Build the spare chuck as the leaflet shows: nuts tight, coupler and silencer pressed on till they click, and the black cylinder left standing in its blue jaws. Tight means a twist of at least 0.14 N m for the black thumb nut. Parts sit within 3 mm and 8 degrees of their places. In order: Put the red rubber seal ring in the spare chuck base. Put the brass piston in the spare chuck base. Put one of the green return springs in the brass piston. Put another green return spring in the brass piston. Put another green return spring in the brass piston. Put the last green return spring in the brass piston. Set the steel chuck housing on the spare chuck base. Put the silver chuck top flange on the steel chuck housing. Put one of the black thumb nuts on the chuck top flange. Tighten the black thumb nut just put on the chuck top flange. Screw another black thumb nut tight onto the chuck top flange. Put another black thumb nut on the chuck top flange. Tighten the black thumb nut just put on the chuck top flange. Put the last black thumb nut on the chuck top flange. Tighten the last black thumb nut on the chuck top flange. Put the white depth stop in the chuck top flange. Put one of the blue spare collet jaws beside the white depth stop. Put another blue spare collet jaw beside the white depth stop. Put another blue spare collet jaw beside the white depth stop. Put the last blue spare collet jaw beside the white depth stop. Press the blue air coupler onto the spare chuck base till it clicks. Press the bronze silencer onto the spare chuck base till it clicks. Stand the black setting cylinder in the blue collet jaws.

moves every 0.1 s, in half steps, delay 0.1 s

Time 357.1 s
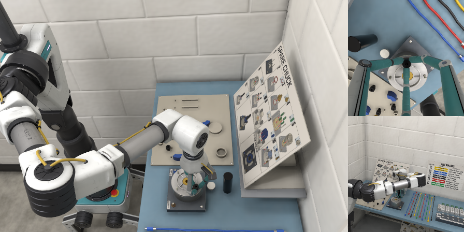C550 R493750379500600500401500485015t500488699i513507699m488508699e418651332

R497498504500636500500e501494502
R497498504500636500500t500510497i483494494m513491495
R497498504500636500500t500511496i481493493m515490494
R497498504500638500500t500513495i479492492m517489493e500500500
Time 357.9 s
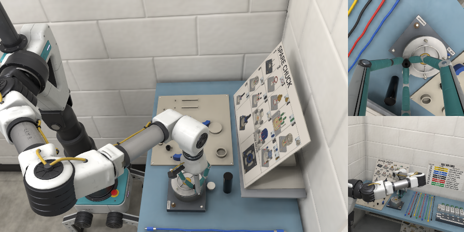C550 R493750379500600499496501600014t500487699i513506699m488507699e418650332

R500498504500636500500e501494502
R500498504501636497500
R500496504501636497500
R500498504501638497500e500500500
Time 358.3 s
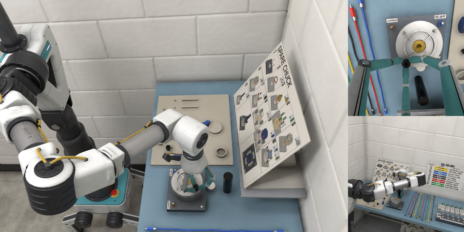C550 R492750379500600499568501573014t500487699i512506699m488506699e419650333

R500498504500638500500
R500498504500638500500
R500498504499636498500m519491492e501494502
R499498503499636498500
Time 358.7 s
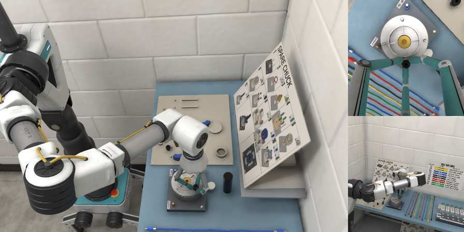C550 R492750379499600500600501502014t500487699i511507699m487506699e419649333

R499496503499636498500
R501498502501638497500e500500500
R501498502501638497500
R499498503499638498500
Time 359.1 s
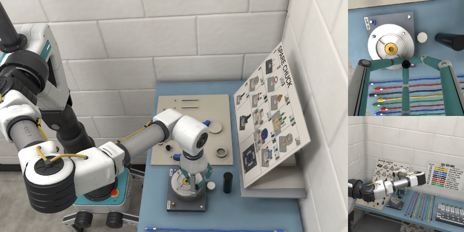C550 R493750379500600500572500430014t500487699i511507699m487507699e419648333

R499498503499636498500i482490492m520491492e500500500
R498498501500636500500
R498498501499636498500e497494499
R498498501499630498500
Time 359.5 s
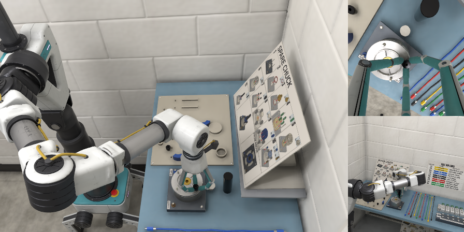C550 R493750379500600500501500400014t500488699i512507699m487507699e419648333

R498498501499592498500
R499498503500550500500
hold
hold
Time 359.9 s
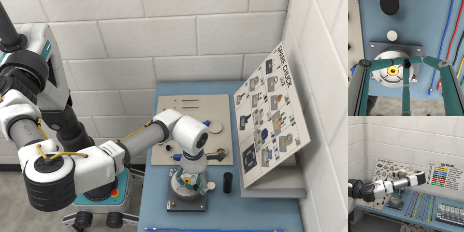C550 R493751379500600500452499412014t500488699i512507699m488508699e419647333

hold
R496498502500494500500t500509497i485493494m515491494
R496498502500482500500t500503499i495498498m505497498
R496498502500440500500t500499500i501500500m499500500e496500497
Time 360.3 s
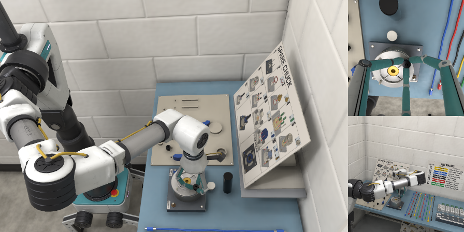C550 R493751379499600500452499412014t500488699i512507699m488508699e419648334

R498498501500396500500t500499500i501500500m499501500
R498496501500364500500t500498500i501500500m499502500e496502497
R498496501500352500500t500498500i502501500m499502500
R496496502500348500500e495506496
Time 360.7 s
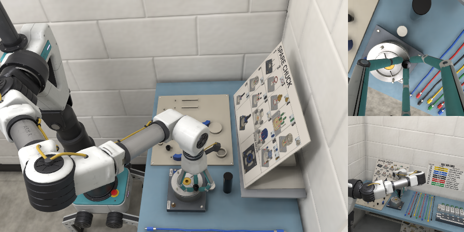C550 R493751379500600500509500400020t500485699i514508699m485509699e419648333

R496496502500346500500i501500500
R496496502501346502500t500499500e499504498
R498498501499346503500t500498500
R499496503500346500500i501501500e499504498
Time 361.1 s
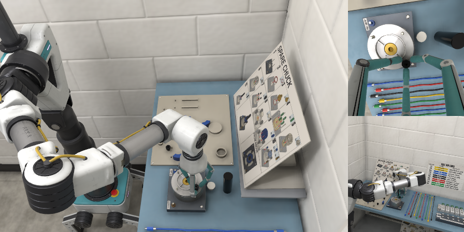C550 R492750379500600500583500445022t500483699i515509699m485510699e418649333

R499496503500346500500m499500500
R497496504500346500500e499506498
R496498502498346501500
R499498503498346501500e500502500
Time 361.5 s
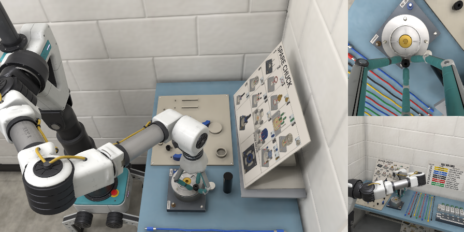C550 R493750379500600500595500530024t500482699i516509699m484510699e418649332

R499496503501346502500
R499496503501346502500
R496496502501346502500e499504498
R496498502500346500500
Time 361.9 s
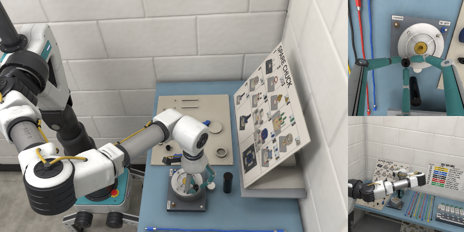C550 R493750379500600500536500593024t500482699i516509699m484510699e418650332

R496496502500346500500
R497496504500346500500e499506498
R498496501500346500500
R499496503500346500500e500502500
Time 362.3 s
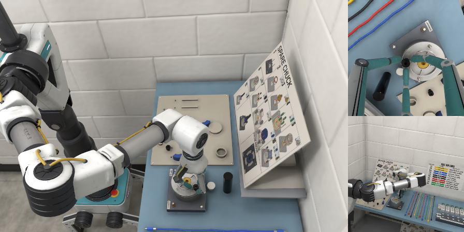C550 R492750379500600500449500586024t500482699i516509699m484510699e418651332

R499498503500346500500
R499496503500346500500e500502500
R498496501500346500500
R496496502500346500500e500498500
